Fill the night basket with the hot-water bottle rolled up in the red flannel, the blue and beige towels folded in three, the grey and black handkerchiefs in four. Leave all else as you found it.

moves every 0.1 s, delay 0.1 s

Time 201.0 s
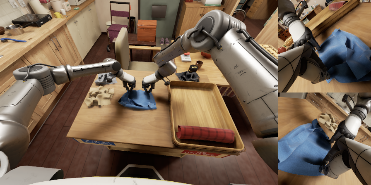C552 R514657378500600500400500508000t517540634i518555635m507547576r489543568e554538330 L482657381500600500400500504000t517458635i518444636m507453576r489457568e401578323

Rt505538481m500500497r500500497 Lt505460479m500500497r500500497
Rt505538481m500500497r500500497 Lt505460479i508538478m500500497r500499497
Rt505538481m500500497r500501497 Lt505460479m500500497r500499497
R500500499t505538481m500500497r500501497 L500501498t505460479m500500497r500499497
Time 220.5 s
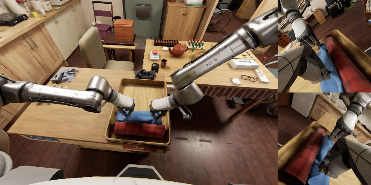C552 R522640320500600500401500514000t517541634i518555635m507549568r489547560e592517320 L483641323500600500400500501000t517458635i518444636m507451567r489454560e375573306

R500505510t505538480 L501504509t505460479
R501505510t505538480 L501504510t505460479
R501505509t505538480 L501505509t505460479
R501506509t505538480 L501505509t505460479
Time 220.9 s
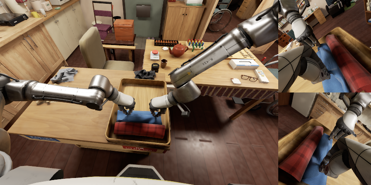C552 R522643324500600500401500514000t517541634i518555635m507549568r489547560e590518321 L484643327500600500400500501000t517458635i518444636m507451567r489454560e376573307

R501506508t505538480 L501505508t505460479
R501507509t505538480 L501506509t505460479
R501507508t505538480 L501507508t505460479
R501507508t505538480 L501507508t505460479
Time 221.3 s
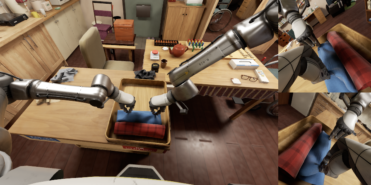C552 R522646329500600500401500514000t517541634i518555635m507549568r489547560e588521322 L484646332500600500400500501000t517458635i518444636m507451567r489454560e378574309

R501507508t505538480 L501507508t505460479
R501508507t505538480 L501508508t505460479
R501508506t505538480 L501508506t505460479
R501508505t505538480 L501508504t505460479
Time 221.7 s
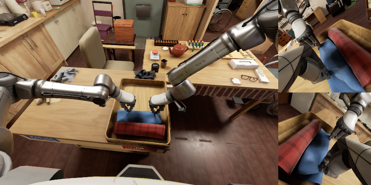C552 R522650332500600500401500514000t517541634i518555635m507549568r489547560e586524324 L484650335500600500400500501000t517458635i518444636m507451567r489454560e380575310

R501508503t505538480 L501508503t505460479
R501507502t505538480 L500507502t505460479
R501505501t505538480 L500505501t505460479
R501504500t505538480e493504503 L501504500t505460479
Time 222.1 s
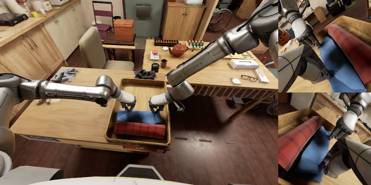C552 R523653334500600500401500514000t517541634i518555635m507549568r489547560e586527324 L484653337500600500400500501000t517458635i518444636m507451567r489454560e381577310

Rt505538480e492502503 L501502500t505460479
R500500500t505538480 Lt505460479
Rt505538480 Lt505460479
Rt505538480 Lt505460479
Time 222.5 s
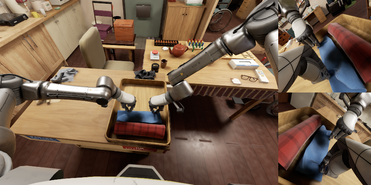C552 R523654334500600500401500514000t517541634i518555635m507549568r489547560e585527325 L484654337500600500400500501000t517458635i518444636m507451567r489454560e381577310

Rt505538481i507464479 Lt505460479
Rt504533484i506470483m500500501r500499501 L499499499t504466483i506532483m500500501r500500501
R501500499t501513494i502491494m500499506r500498505 Lt500488494i502509495m500501506r500502505
Rt498490499i498516500r500497508 L498500499t497513499i499484500m500501509r500501506
Rt497483500i497521500m500498509r500500507 L498500499t497521499i498475500m500499508r500503508
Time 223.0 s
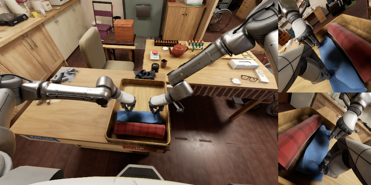C552 R523655334500600500401500514000t517542634i519557635m507548572r489545564e585527325 L484654337500600500400500501000t517458634i518443635m507452571r489455563e381577310

R501499499t497480501i497522500m500499507r500499506 L498499499t496523500i498475500m500499504r500501506
Rt498490501i499510500 L498499499t498512500i499489500m500500502r500501505
R501499499t500498500i500501500 L498499499t500503500i500499500m500500502
L498499499t500499500m500501503r500500501
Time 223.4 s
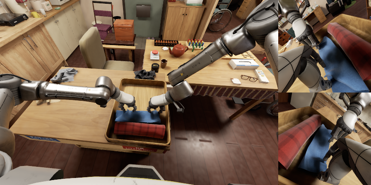C552 R523655334500600500401500514023t514523634i516579635m507546580r489543571e585527325 L483655337500600500400500501028t514480634i516418636m507452578r489457571e380577309

R501500499 L498499499m500501501
R501500499 L498499499m500501501
L498500499
R501499499 L498500499
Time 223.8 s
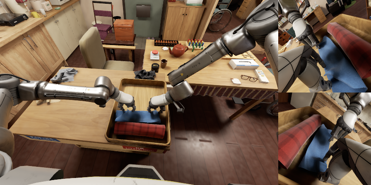C552 R523655334500600500401500514021t514525634i516577635m507546580r489543571e585528325 L482654337500600500400500501026t514478634i516420636m507453580r489457571e379576309

L498499499
R501499499 L498499499
R501500499 L498499499
R501500499 L498500499
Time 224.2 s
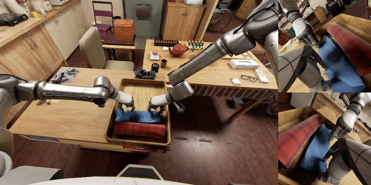C552 R524655334500600500401500514021t514525634i516577635m507546580r489543571e585527325 L480655337500600500400500501026t514478634i516420636m507453580r489457571e378576308

hold
R501499499 L500499499
hold
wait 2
R500496499 L500496499
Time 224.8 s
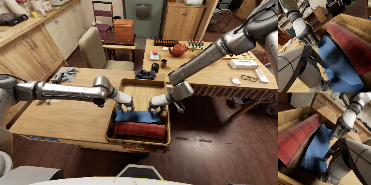C552 R524655334500600500401500514021t514525634i516577635m507546580r489543571e585527325 L480655337500600500400500501026t514478634i516420636m507453580r489457571e378576308

R500492499 L500493499
R501489499 L501489500
R501487499 L501486501
R501484501 L501484502
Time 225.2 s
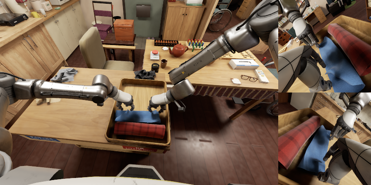C552 R524651335500600500401500514021t514525634i516577635m507546580r489543571e585523324 L480650338500600501400500501026t514478634i516420636m507453580r489457571e378573309

R501482503 L501483503
R500482505 L501482505
R500483506e490484497 L501483506
R501486506e492487497 L501486506e503487506
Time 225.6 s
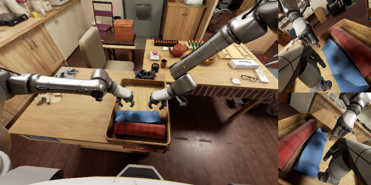C552 R524643337500600500401500514021t514525634i516577635m507546580r489543571e582515322 L480643340500600500400500501026t514478634i516420636m507453580r489457571e378568310

R502489505e492490498 L501488506
R501492505e493492499 L501491504
R500495503 L501495502
R500497501 L501497501
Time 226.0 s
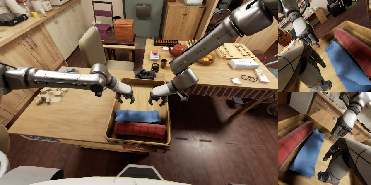C552 R524639339500600500401500514021t514525634i516577635m507546580r489543571e580511321 L480639343500600500400500501026t514478634i516420636m507453580r489457571e378564311

hold
hold
hold
L501501498t501497500i500504500
L501503497t501496500i500506500
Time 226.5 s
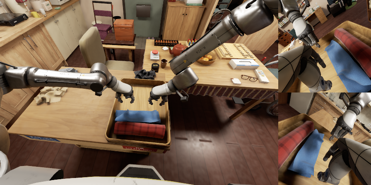C552 R524639339500600500401500514021t514525634i516577635m507546580r489543571e580511321 L480639343500600500400500501024t514478634i516421636m507453580r489457571e378564311

L501504495
L502505494t501497501
L502508494t500494499i500508498m500500499r500500499
L502510494t500501500i500501500m499500500r500499500
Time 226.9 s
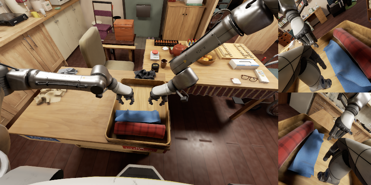C552 R524639339500600500401500514021t514525634i516577635m507546580r489543571e580511321 L481642341500600500400500501016t515473634i517428635m507453580r489457571e378566311

L502510495t500498500i500501500r500499500
L502510495t500501501i500497501m500500501r500500501
L501511496
L500511496
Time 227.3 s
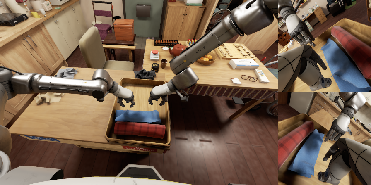C552 R524639339500600500401500514021t514525634i516577635m507546580r489543571e580511321 L481647339500600500400500501016t515472635i517427636m507453580r489456572e379570310

L500510497500500500500
L501509497
L501508498
L500507499
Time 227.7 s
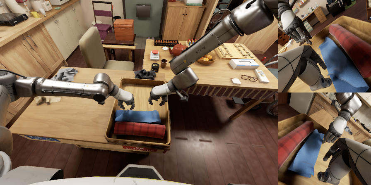C552 R524639339500600500401500514021t514525634i516577635m507546580r489543571e580511321 L481652339500600500400500501017t515473635i517427636m507453580r489457572e379573310

L500505499
L501503499
hold
hold
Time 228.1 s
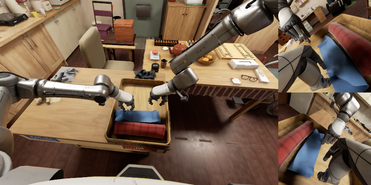C552 R524639339500600500401500514021t514525634i516577635m507546580r489543571e580511321 L481653339500600500400500501017t515473635i517427636m507453580r489457572e379574310

hold
Lt501495500i500505500
L501499498t501493500i500506500
Lt501494500i500506500
Lt501494500i500507500
Lt501495500i500507500
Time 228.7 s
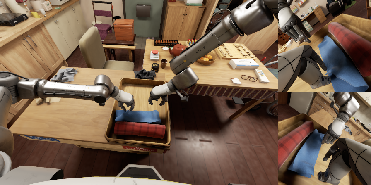C552 R524639339500600500401500514021t514525634i516577635m507546580r489543571e580511321 L481653339500600500400500501007t516466635i517433636m507453580r489457572e379574310

L500500499t501495500i501507500
Lt501495500i501507500
Lt501495500i501507499
Lt501495500i501508498
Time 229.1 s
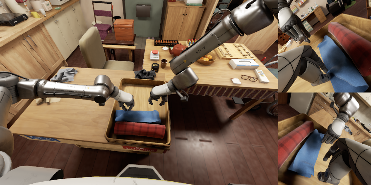C552 R524639339500600500401500514021t514525634i516577635m507546580r489543571e580511321 L481654339500600500400500501000t517460635i518441636m507453580r489457572e379575310

Lt501494500
Lt501493499
Lt501490497i501509497r500500499
Lt503476490i504524490m500500497r500500497
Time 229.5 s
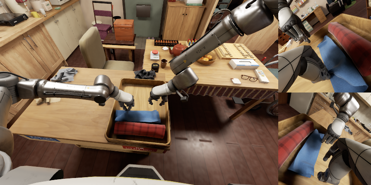C552 R524639339500600500401500514021t514525634i516577635m507546580r489543571e580511321 L481654339500600500400500501000t517458636i518442636m507453580r489457572e379575310

Lt505463482i507536481
Lt505459478i508539477m500500496r500500497
L501499498t506459478i508539477m500500497r500500497
Lt506459478m500500497r500500497
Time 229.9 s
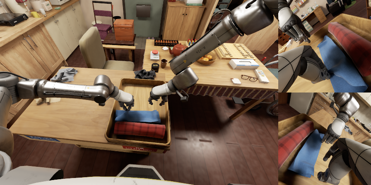C552 R524639339500600500401500514021t514525634i516577635m507546580r489543571e580511321 L481654339500600500400500501000t517458635i518443636m507453576r489456568e379575310

L501500498t505459478m500500497r500500497
Lt505459478m500500497r500499497
Lt505459478m500500497r500499497
Lt505459478m500500497r500499497
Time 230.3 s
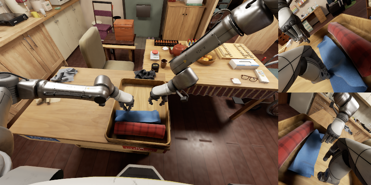C552 R524639339500600500401500514021t514525634i516577635m507546580r489543571e580511321 L481654338500600500400500501000t517458635i518443636m507453572r489456564e379575310

Lt505459478m500500497r500499497
Lt505459478m500499497
Lt505459478r500499499
Lt505459478m500499499r500499499
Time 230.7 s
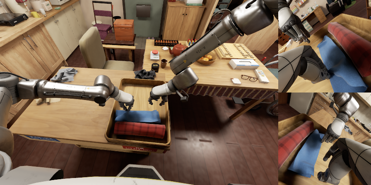C552 R524639339500600500401500514021t514525634i516577635m507546580r489543571e580511321 L481654338500600500400500501000t517458635i518443636m507452568r489454560e379575310

Lt505459478
Lt505459478
Lt505459478
Lt505459478
Lt505459478
Lt505459478
Lt505459478
Lt505459478
L500498499t505459478
L500497499t505459478
L501495498t505459478
L501494498t505459478
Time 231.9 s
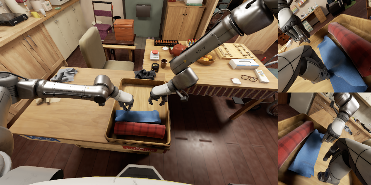C552 R524639339500600500401500514021t514525634i516577635m507546580r489543571e580511321 L481653338500600500400500501000t517458635i518443636m507452568r489454560e379574310

L500493498t505459478
L500491498t505459478
L500491497t505459478
L500491496t505459478
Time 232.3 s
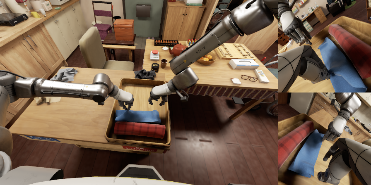C552 R524639339500600500401500514021t514525634i516577635m507546580r489543571e580511321 L481650338500600500400500501000t517458635i518443636m507452568r489454560e378572309

L500491495t505459478
L501491495499499500500t505459478
L501492494t505459478
L501493494t505459478
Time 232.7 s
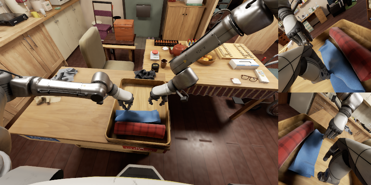C552 R524639339500600500401500514021t514525634i516577635m507546580r489543571e580511321 L481646336500600499400500500000t517458635i518443636m507452568r489454560e377571309

L501494494t505459478
L501495494t505459478
L500496495t505459478
L500497497t505459478
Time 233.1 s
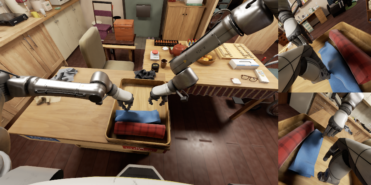C552 R524639339500600500401500514021t514525634i516577635m507546580r489543571e580511321 L481644334500600499400500500000t517458635i518443636m507452568r489454560e376570308

L501498498t505459478
L501498498t505459478
Lt505459478
Lt505459478
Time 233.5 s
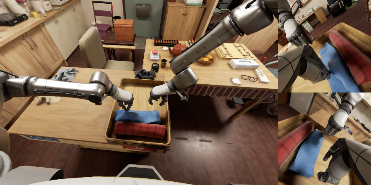C552 R524639339500600500401500514021t514525634i516577635m507546580r489543571e580511321 L481644334500600499400500500000t517458635i518443636m507452568r489454560e376570308

Lt505459478
R500499502 Lt505459478
R499499507 Lt505459478
R498499514 Lt505459478
R496500519500499500500 Lt505459478
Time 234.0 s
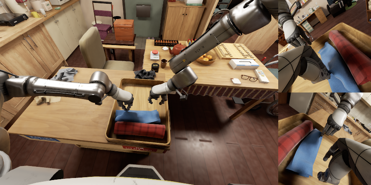C552 R523639343500600500401500514021t514525634i516577635m507546580r489543571e577511322 L481644334500600499400500500000t517458635i518443636m507452568r489454560e376570308

R495500524 Lt505459478
R494501529500498500500 Lt505459478
R493501531500498500500 Lt505459478
R493502532501498500500 Lt505459478
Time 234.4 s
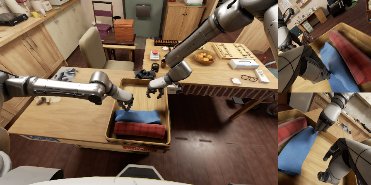C552 R520640355500600499401500512021t514525634i516577635m507546580r489543571e568513324 L481644333500600499400500500000t517458635i518443636m507452568r489454560e376570308

R493502532501498500500 Lt505459478
R494504532501497500500 Lt505459478
R494507530501497500500 Lt505459478
R494510528501497500500 Lt505459478
